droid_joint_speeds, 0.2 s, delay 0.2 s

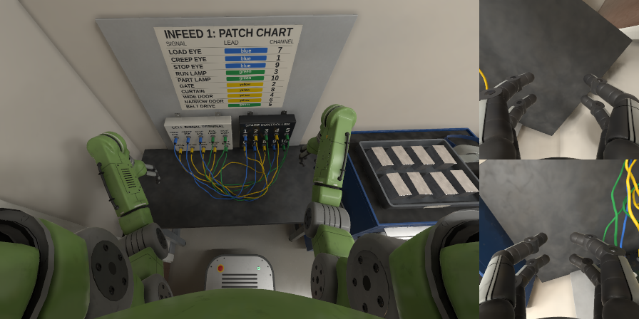R joints 13 1 45 72 110 160 26, 507 -299 158, 1 0 -100, 33 95 0, 31, tips 19 -24 147, 18 23 147, -18 23 146, -18 -23 147. L joints 29 -16 58 69 122 145 34, 422 387 126, 0 0 -100, -51 86 0, 70, tips 19 42 147, 18 -43 146, -18 -43 147, -18 43 147. Torso joints 836. Base. Head 0 57. Camera 103 0 809, 54 0 -84, 0 -100 0

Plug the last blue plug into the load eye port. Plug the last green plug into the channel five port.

[0.19, -0.16, -0.16, 0.29, 0.12, -0.12, 0.14, 0.61, 0.000, -0.034, 0.000, 0.000, 0.038, 0.000, 0.000, 0.033, 0.000, 0.000, -0.038, 0.000, 0.00, 0.01, -0.01, -0.01, 0.00, 0.00, 0.01, 0.45, 0.000, 0.000, 0.000, 0.000, 0.000, 0.000, 0.000, 0.000, 0.000, 0.000, 0.000, 0.000, 0.000, 0.000, 0.000, 0.00, 0.00, 0.00]
